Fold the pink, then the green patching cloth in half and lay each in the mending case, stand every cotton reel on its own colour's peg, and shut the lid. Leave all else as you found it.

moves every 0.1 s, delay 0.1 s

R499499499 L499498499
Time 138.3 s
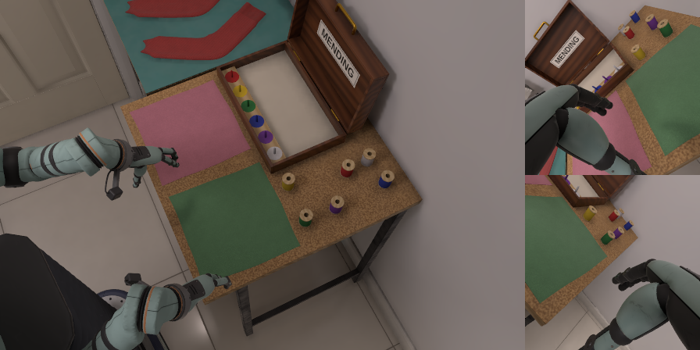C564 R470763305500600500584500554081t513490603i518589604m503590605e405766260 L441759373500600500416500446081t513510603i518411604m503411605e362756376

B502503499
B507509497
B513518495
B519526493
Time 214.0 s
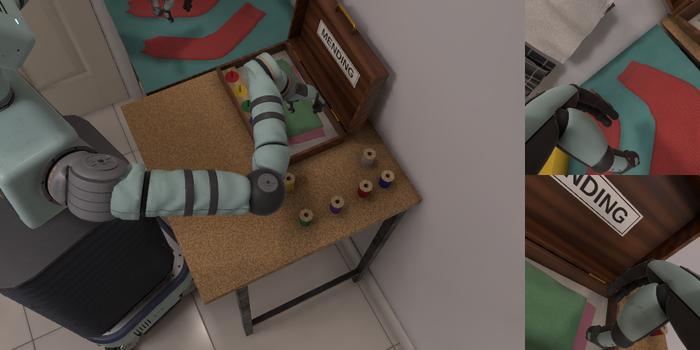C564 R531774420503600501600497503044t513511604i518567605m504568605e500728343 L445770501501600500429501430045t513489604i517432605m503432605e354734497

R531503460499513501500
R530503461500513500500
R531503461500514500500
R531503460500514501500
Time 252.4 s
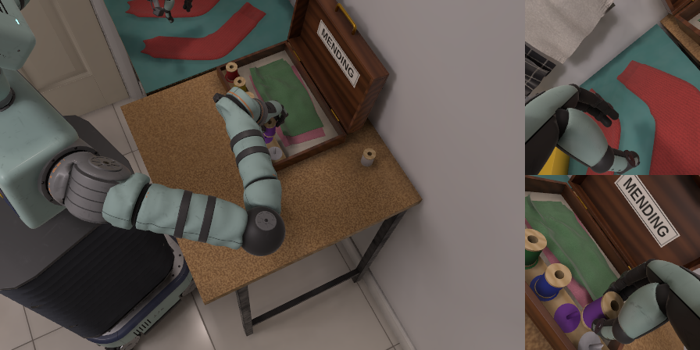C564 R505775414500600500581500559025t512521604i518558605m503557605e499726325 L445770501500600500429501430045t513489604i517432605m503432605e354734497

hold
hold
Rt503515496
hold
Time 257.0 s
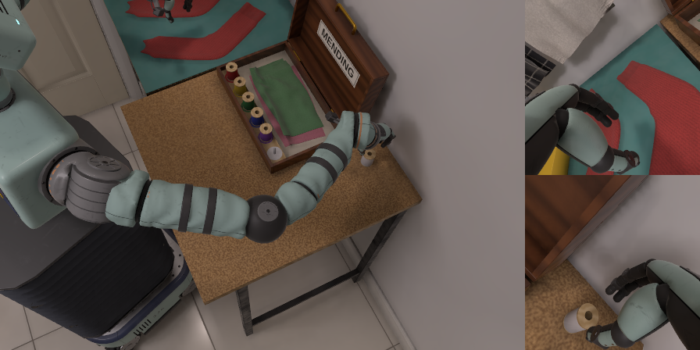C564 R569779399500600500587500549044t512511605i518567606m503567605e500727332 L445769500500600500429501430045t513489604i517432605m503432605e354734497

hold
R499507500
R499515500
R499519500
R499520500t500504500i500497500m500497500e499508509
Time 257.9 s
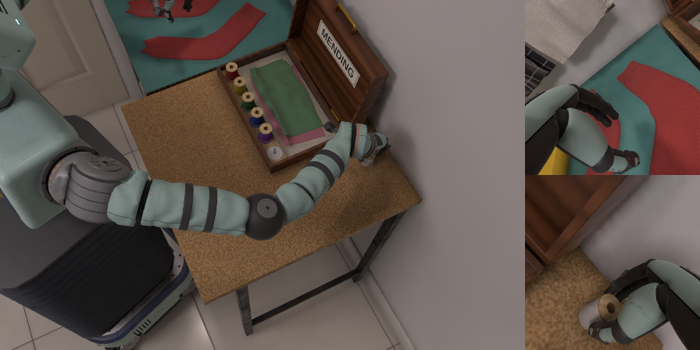C564 R570791400500600500587500549030t512518605i518560606m503561605e499732335 L445769500500600500429501430045t513489604i517432605m503432605e354734497

Rt500499500m500497500
Rt500505499i499493499m500496499
Rt501513497i499490497m500495498
Rt502518495i499488496m500495498
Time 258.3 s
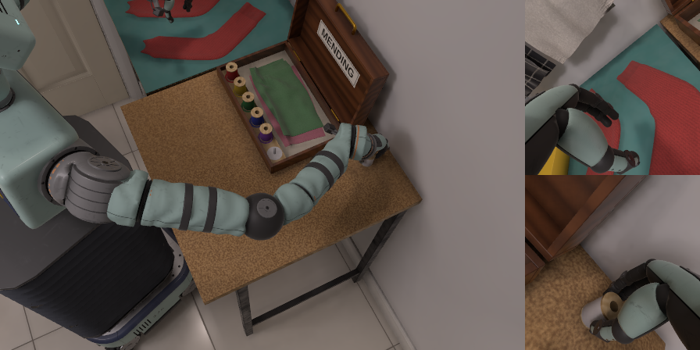C564 R570792399500600500587500549026t512519604i518558606m503557605e499732335 L445769500500600500429501430045t513489604i517432605m503432605e354734497

Ri500489497
R498496500t502516496
R498488500
R498478499i499488497
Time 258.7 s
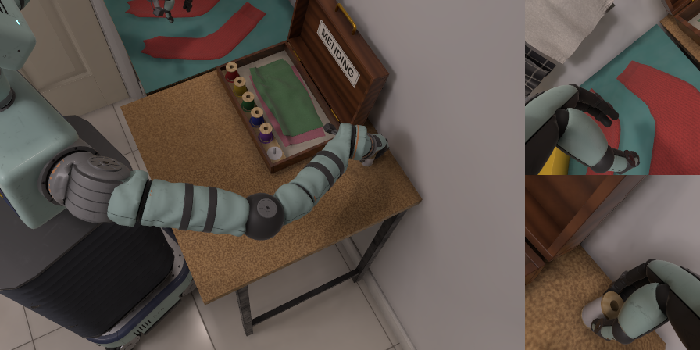C564 R569791400500600500587500549024t512520604i518558605m503557604e499732335 L445769500500600500429501430045t513489604i517432605m503432605e354734497

R497465499
R492457500
R475467501
R458483502500499501500
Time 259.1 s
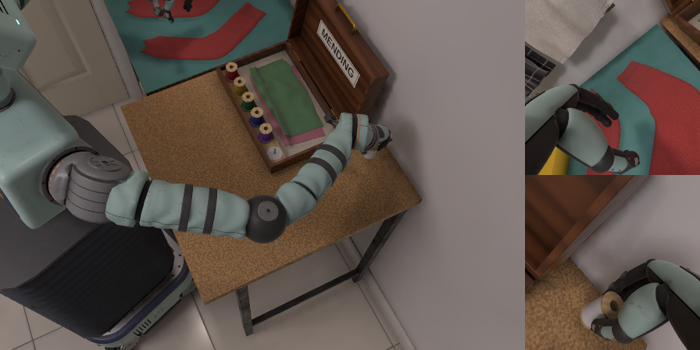C564 R567777400501600500587500549024t512520604i518558605m503556604e500724328 L445769500500600500429501430045t513489604i517432605m503432605e354734497

R449494502
R447498502500499501500
R447500502500498500500
R447500503
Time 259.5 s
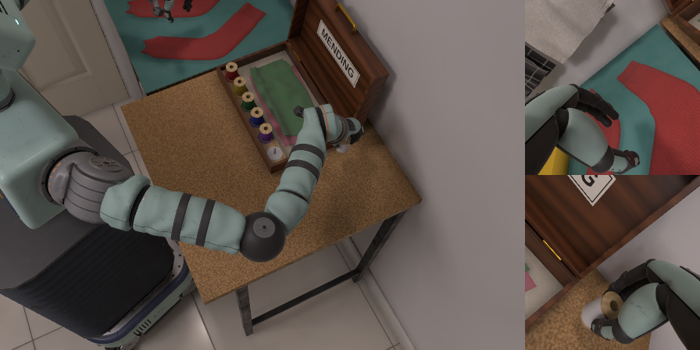C564 R545774401501600500587499550024t512520604i518558605m503556604e498721318 L445769500500600500429501430045t513489604i517432605m503432605e354734497

R447500503500499501500
R447500502
R449500502500498501500
R454499502
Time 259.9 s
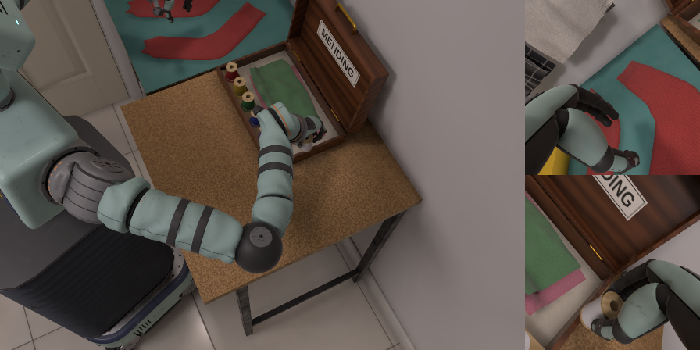C564 R526775402501600500586499551024t512520604i518558605m503556604e497721316 L445769500500600500429501430045t513489604i517432605m503432605e354734496

R465499502
R476500502
R487500501
R495499500
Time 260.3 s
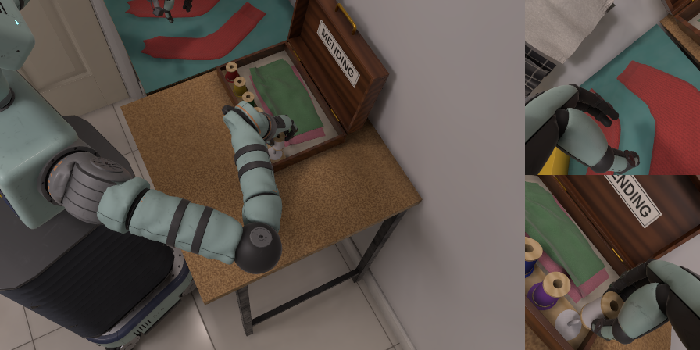C564 R510775403501600500585499552024t512520604i518558605m503556604e497722316 L445769500501600500429501430045t513489604i517432605m503432605e354734497

R498499499500499501500
Re501496501
hold
hold
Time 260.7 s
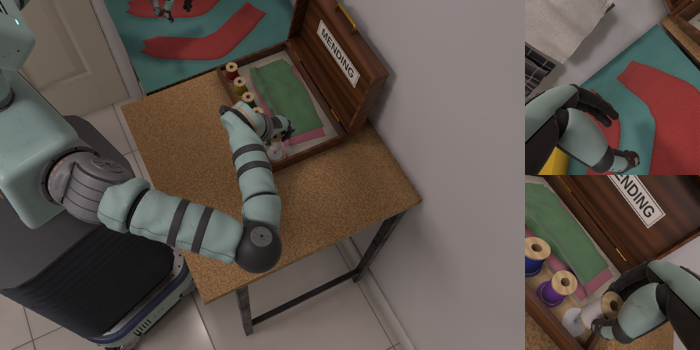C564 R509775403500600500585500553024t512520604i518558605m503556604e498721316 L445770500500600500429501430045t513489604i517432605m503432605e354734497

R500504500
R500511500
R499514500
R499514500t501512498i500491498m500498500
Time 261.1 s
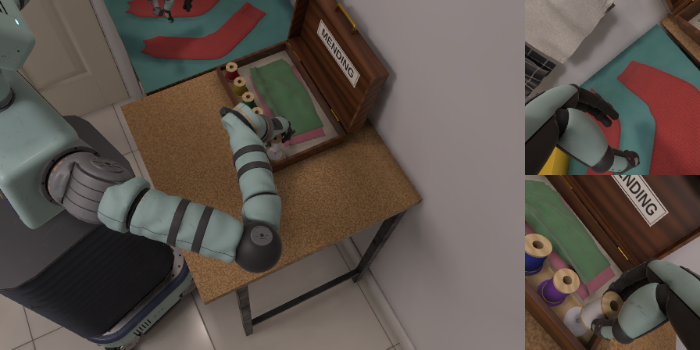C564 R509778403499600500585500553024t512520604i518558605m503556604e497723317 L445769500501600500429501430045t513489604i517432605m503432605e354734497

R500514500t500504499i500497499m500499500
R499513500t500499500i500501500m500501500
R499508499t500499500i500501500
Rt500498500i500502500m500502500
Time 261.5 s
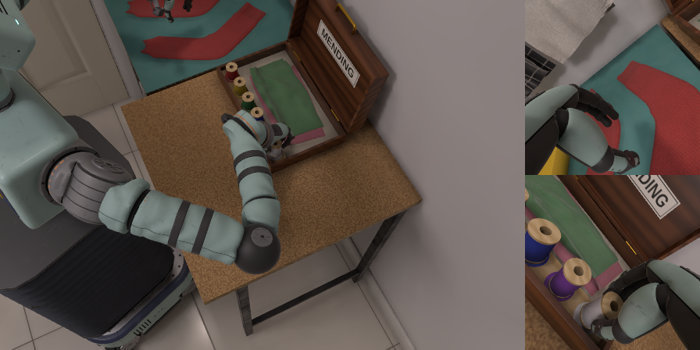C564 R510785404499600500585500553026t512519604i518558605m503557605e497727317 L445769500501600500429501430045t513489604i517432605m503432605e354734497

Rt500498500i500502500m500503500
R498496500t500494500i500507500m500506500
R499488500t501493500i500508500m500508500
R500479501t501504500i500496500m501497501
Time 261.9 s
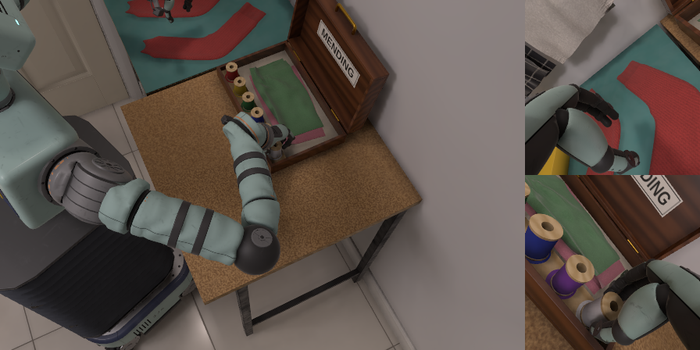C564 R509785403499600500585500553034t512515604i518563606m503561605e497726317 L445769500500600500429501430045t513489604i517432605m503432605e354734497

R501467504501501497500i500494499m501498500
R503458510503502494500t501512499i499490499m501495500
R506456517505503492500t500503500i500497500m500498500
R508457524506504489500t500503500i500498500m500498500
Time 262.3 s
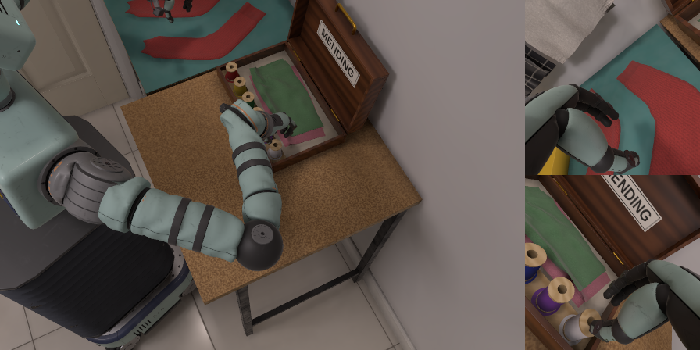C564 R511770407505600503586494551025t513521604i518558605m504560605e499721320 L445769500500600500429501430045t513489604i517432605m503432605e354734497

R509459527506505487500t500507498i500495499m500496499
R511459528507505487500t500501500i500499500m500499500
R513461528507505487500t500498500i500501500
R515464529507504487500
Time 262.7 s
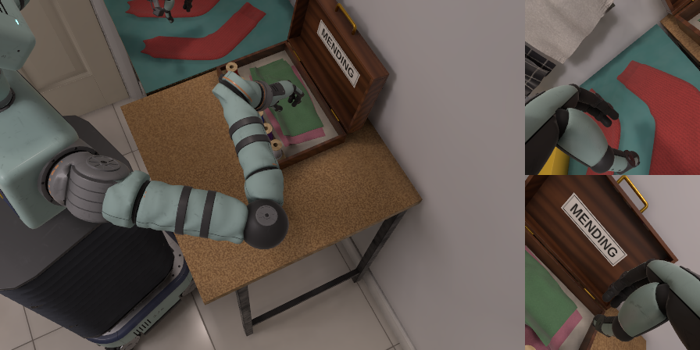C564 R516754418522597511586476544018t513525603i518554605m504557605e501721328 L445770501500600500429501430045t513489604i517432605m503432605e354734497

R518467531506502488500
R521469533505501490500e501496530
R524472534505500491500e500494530
R525475534504500491500e499495530
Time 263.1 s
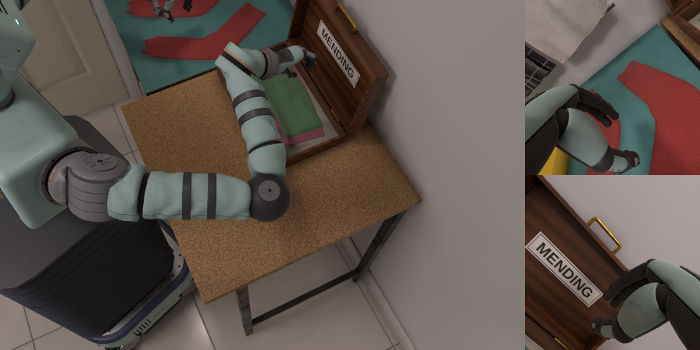C564 R525740432538591517582458538024t513521604i518557605m504558605e502720341 L445769501501600500429501429045t513489604i517432605m503432605e354734496

R526477534504500492500e498496531
R527478534504499492500e496495531
R526479533504499492500e495494530
R523481529504500492500e494493528
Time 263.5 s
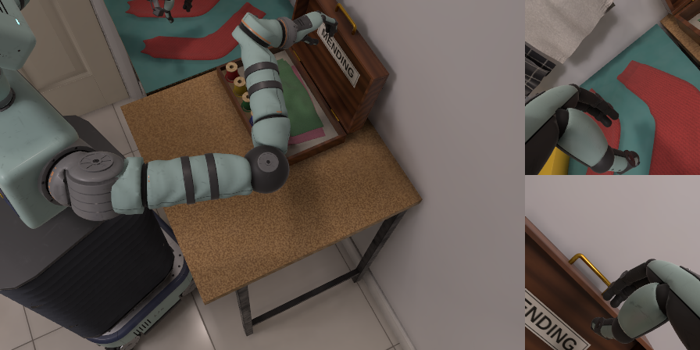C564 R538730447549585522577447535024t513521604i518557605m504558605e501717355 L445770501500600500429501429045t513489604i517432605m503432605e354734497

R518486522503500494500
R512489514502499496500
R505495506
R501498501
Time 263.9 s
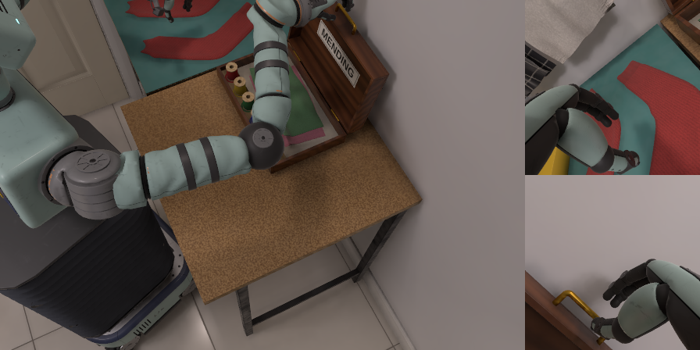C564 R546723458555580525572439533024t513521604i518557605m504558605e499714364 L445770501501600500429501430045t513489604i517432605m503432605e354734497

hold
hold
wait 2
R499498498
R500499497
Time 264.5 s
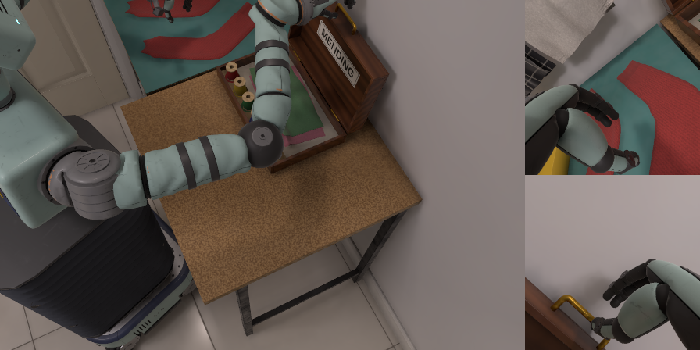C564 R547723458556579525572439533024t513521604i518557605m504558605e499714365 L445770501501600500429501430045t513489604i517432605m503432605e354734497

R500499498501500500500
hold
hold
R502503500
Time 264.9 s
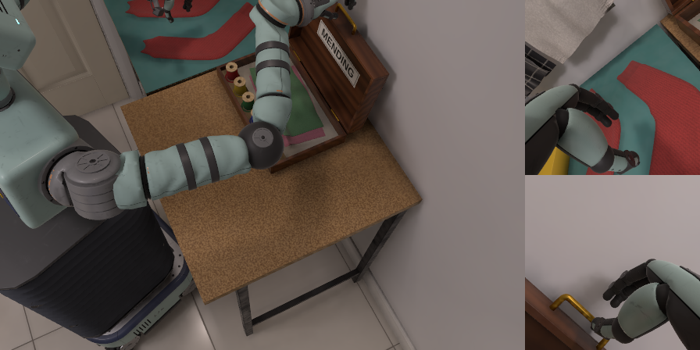C564 R547723458556579526572439533024t513521604i518557605m504558605e499714364 L445770501501600500429501430045t513489604i517432605m503432605e354734497

R505508502
R507511503
R508511503t500502500i500498500m500497500
R507510503500500499500t500504500i500496500m500495500
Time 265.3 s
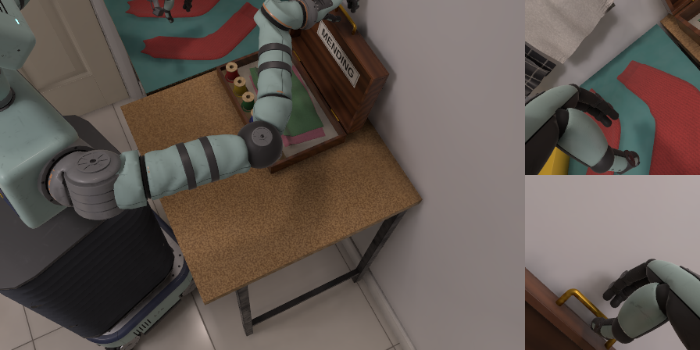C564 R550728459556579526572439533024t513521604i518557605m504558605e499716365 L445770501501600500429501430045t513489604i517432605m503432605e354734497

R505508502
R502504501t500503500i500496500m500495500
Rt500503500i500496500m500495500
Ri500496500m500495500
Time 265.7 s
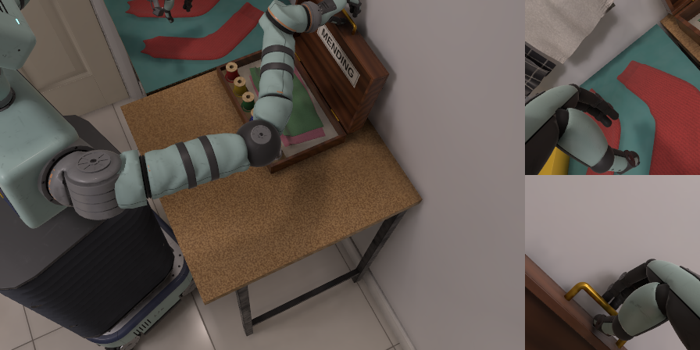C564 R552731460556579526571438533014t513525604i518552605m504551605e498717367 L445769501501600500429501430045t513489604i517432605m503432605e354734497

Rt500503500i500496500
Rt499503500i500496500
R498498498t499503500
R490496494t500503500
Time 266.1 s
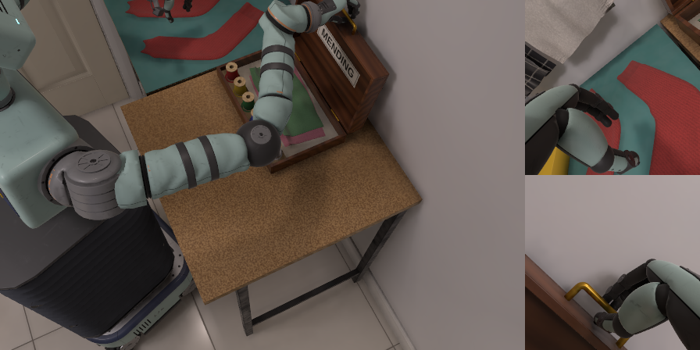C564 R552731460556578526571438533007t513528604i518548605m504548605e498717367 L445770501501600500429501430045t513489604i517432605m503432605e354734497

R480495489500500499500i500499500m500498500
R468495484501500498500t501506498i499495498m500496499e504504485
R460495480502500497500t501511496i499491497m500495498e504506482
R456499478501500497500t501512495i499491496m500495497e502512484
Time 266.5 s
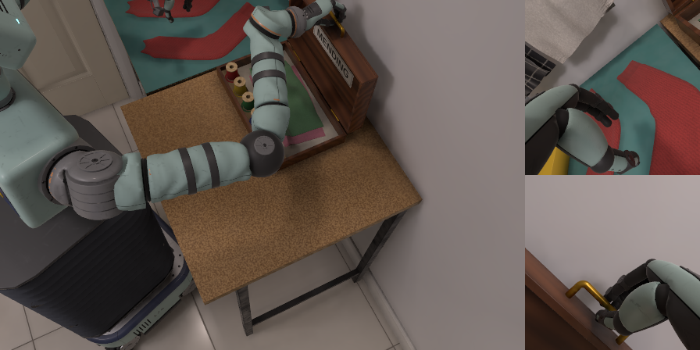C564 R542729455558577527570436532002t513532603i517546605m504546605e499719362 L445769501501600500429501430045t513489604i517432605m503432605e354734497

R455504478501500497500t501510496m500496498e501516487
R455508479501500497500i500495498e499519490
R456511479501500497500t501509497i500494498e496522493
R458514480501501497500t501509497e494525496
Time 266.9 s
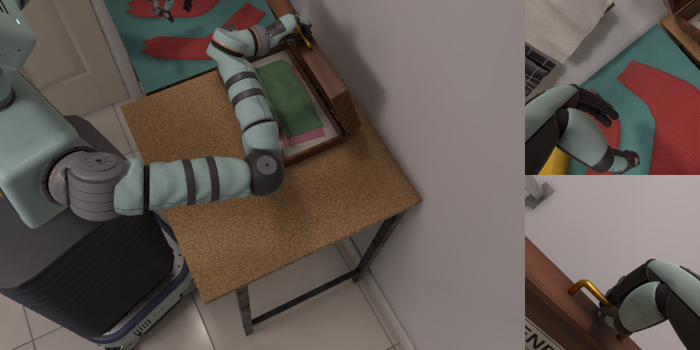C564 R523732447562573529566432532000t513535602i517544604m504543603e500725355 L445770501500600500429500430045t513489604i517432605m503432605e354734497

R461516482501501498500e493526498
R470515486501500498500t500507497i500495498m500499500e493522499
R480510490t500505498i500497499e495515499
R489504495t500504499i500498500m500500501e497508501
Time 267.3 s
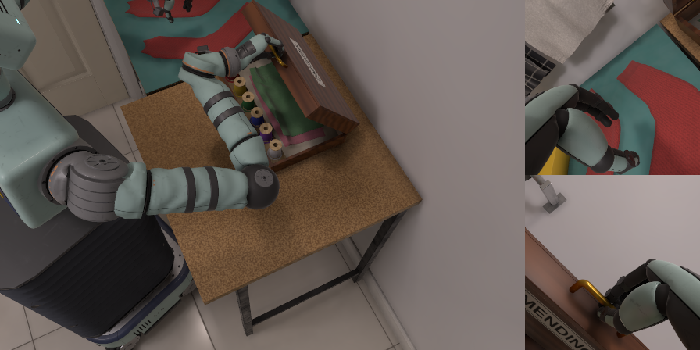C564 R508740440564571530564429530000t513534603i518543604m504543604e497737352 L445770501500600500429500430045t513489604i517432605m503432605e354734497

R495499498t500502500i500499500m500501501e499502502
Rt500501500i500499500
Rt500501500i499500500
Rt499500500i500501500
Rm500501500
Rt500499500i500501500
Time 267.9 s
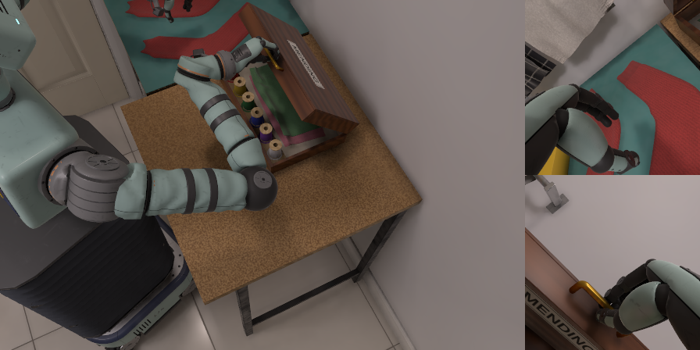C564 R507740439564571530564429530002t513531604i518545605m504544605e496738353 L445769501501600500429501430045t513489604i517432605m503432605e354734497

hold
R499498499t500499500
Rt500501500i500503500m500503500
hold
Rt500502500
R495501498501500499500
R489507495t500503500i500500501
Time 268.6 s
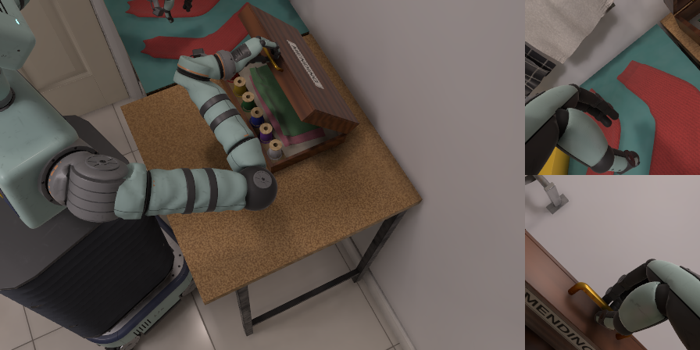C564 R507740439564571530564429530005t513530605i518547605m504547605e496738353 L445770501501600500429501430045t513489604i517432605m503432605e354734497

R483515491501500499500
R476522488501500498500
R473529487501500497500e488524496
R474533487501500497500e487522495
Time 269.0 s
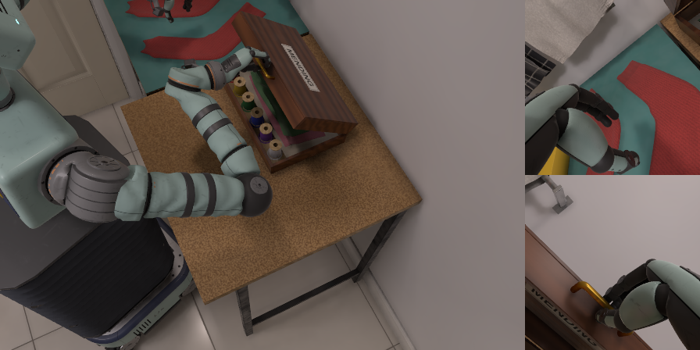C564 R500747436566569531562428529004t513531605i518548606m504547605e493745351 L445770501501600500429501430045t513489604i517432605m503432605e354734497

R477535488501500497500e487522494
R479536490501500498500e487521495
R484533492501500498500e489517496
R489526494501500498500e491511497
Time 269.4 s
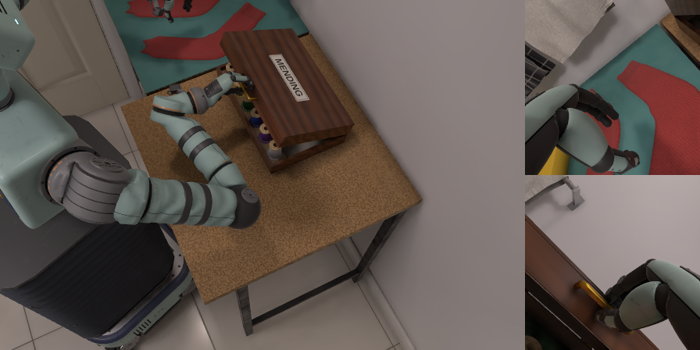C564 R489765431569565532559424528004t512531605i518547606m504547605e486757348 L445770501501600500429501430045t513489604i517432605m503432605e354734497

R492520496t501502499e493508498
R494516497501500499500e495506499
R495514497e496505500
R496514497e496505500
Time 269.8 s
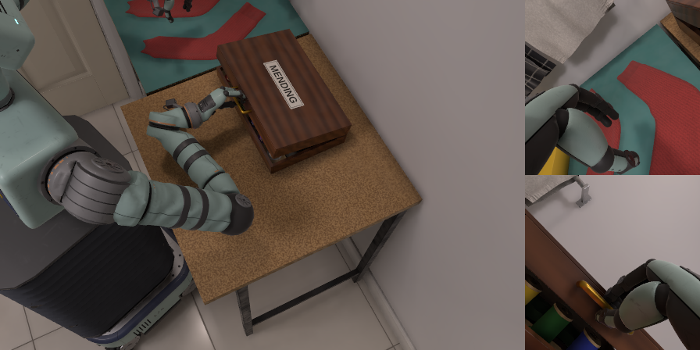C564 R486774430571563533557422527004t513531605i518547606m504547605e484760347 L445770501501600500429501430045t513489604i517432605m503432605e354734496

R496514497500500499500e496505500
R496514498e496504501
R497513498
R497512498501500499500
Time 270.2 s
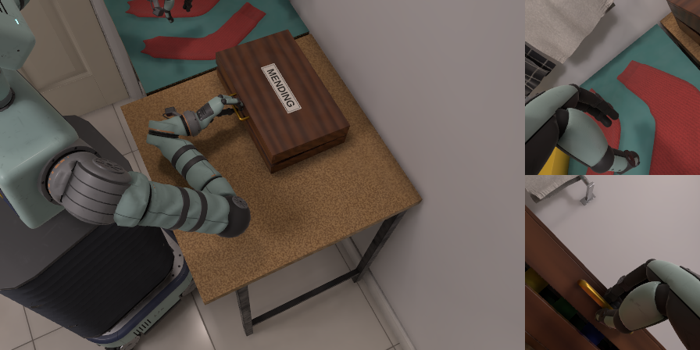C564 R485780429571562533556422527004t513531604i518547606m504547605e482762347 L445769501501600500429501430045t513489604i517432605m503432605e354734497

R498509499
R499503499t500501500
Rt499499500
hold
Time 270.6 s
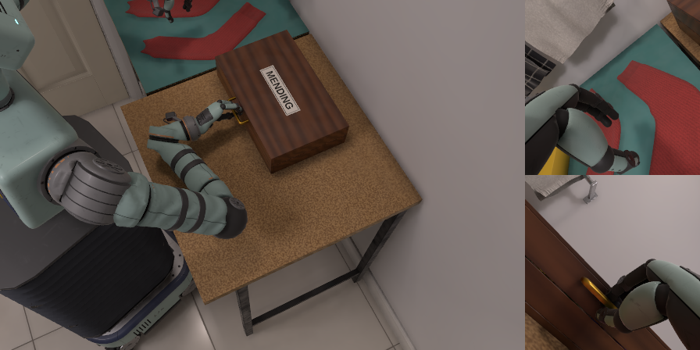C564 R484785429572561533555421526003t513532604i518547606m504547605e481764347 L445770501501600500429501430045t513489604i517432605m503432605e354734496

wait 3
R500499499
hold
R500499499
hold
hold
Rt500494500i500506499m500506500
Rt500492500i500508499m500508500
Ri500508500
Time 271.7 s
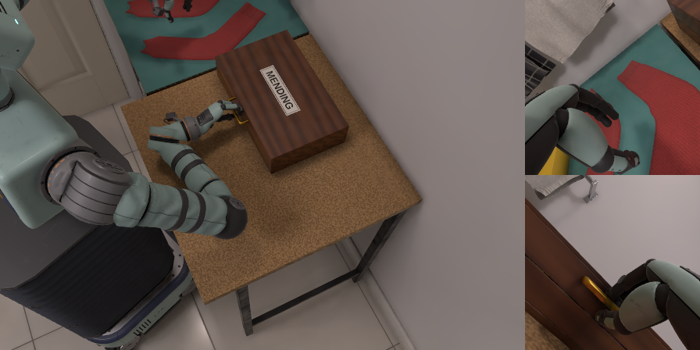C564 R484785429572561533555421526008t512529604i518549605m504549604e481764347 L445770501501600500429501430045t513489604i517432605m503432605e354734497

Rm500507501
Rm500507502
Rm500507502
R498496499
R492491496m499507502
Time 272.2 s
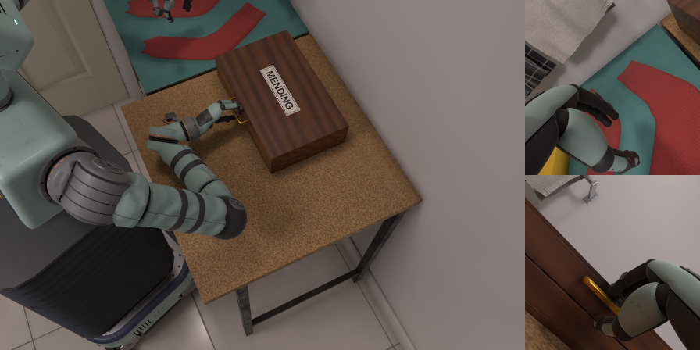C564 R484785428572561533555421526019t513523604i518555605m504554604e481764346 L445769501501600500429501430045t513489604i517432605m503432605e355734496

R489485494499500501500t500494500i500505500m499510501
R489479494499500502500t500489500i500511500m500510500
R491474495499500503500t500488500i500512500e501499502
R495469497498500505500e503497504
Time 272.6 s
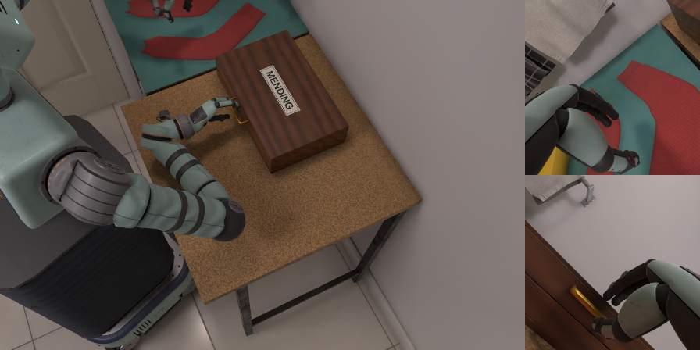C564 R480779427571563533557422527030t512519604i518560605m503564606e480765345 L445770501501600500429501430045t513489604i517432605m503432605e354734497

R498466499497500506500e502497505
R499465499497500506500i500501500e499499507
R498468499497500506500e497501508
R498474499498500505500e496503509
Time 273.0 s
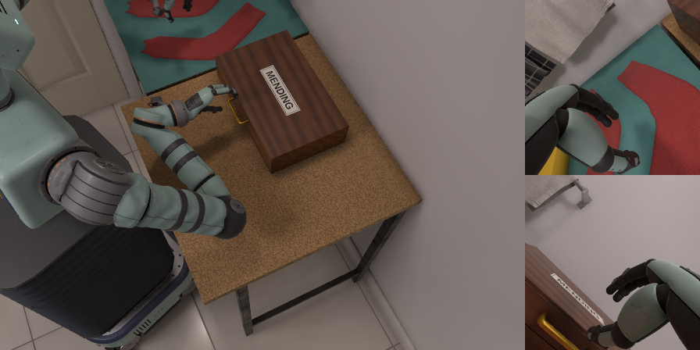C564 R479765426565570530563429530044t512511604i518568605m503568606e480764347 L445769501501600500429501430045t513489604i517432605m503432605e354734497

R499482498499500503500e497502507
Re499500503
R500497499
hold
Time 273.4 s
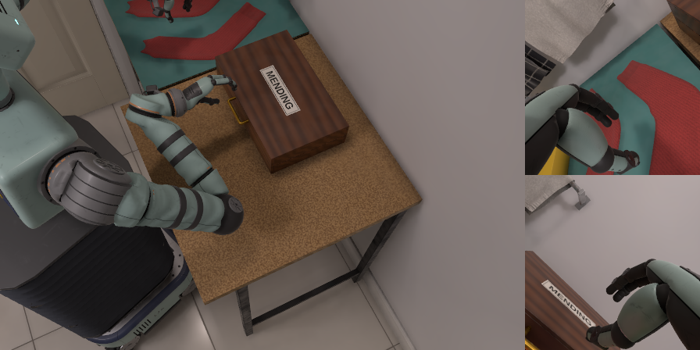C564 R478758426560574529567433532045t512511604i518568605m504568606e479766350 L445770501501600500429501430045t513489604i517432605m503432605e354734497

hold
hold
hold
hold
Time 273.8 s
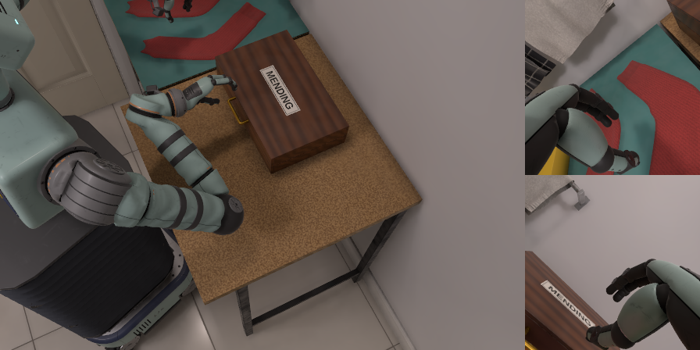C564 R478758426561574529567433531045t512511604i518568605m504568606e479765350 L445770501501600500429501430045t513489604i517432605m503432605e354734497

hold
hold
hold
hold
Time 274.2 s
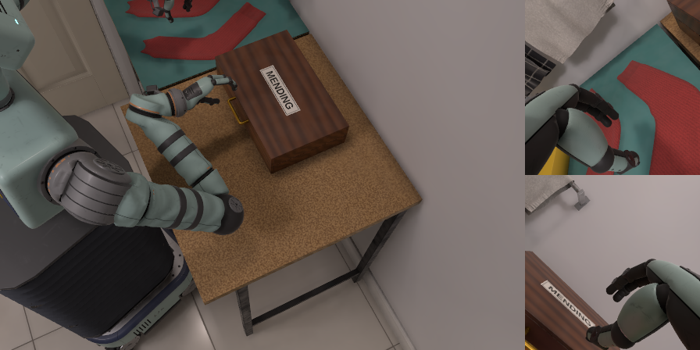C564 R478758426561574529567433531045t512511604i518568605m504568606e479765350 L445770501501600500429501430045t513489604i517432605m503432605e354734497

done
